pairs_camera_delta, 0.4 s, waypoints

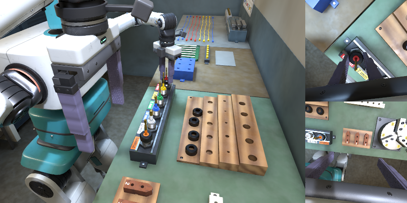R -92 32 403, 2 82 57, -25 56 -79, 128. L 65 -106 1000, 2 82 57, 66 41 -63, 41. Base. Camera 581, -2 -82 -57

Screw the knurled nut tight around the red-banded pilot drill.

R: position x=+0 y=+0 z=+0 | L: position x=+0 y=-1 z=-1 rotation rx=+0.9 ry=+35.3 rz=+24.3 grip=-10 | base forward=+0 left=+0 turn_left=+0.0
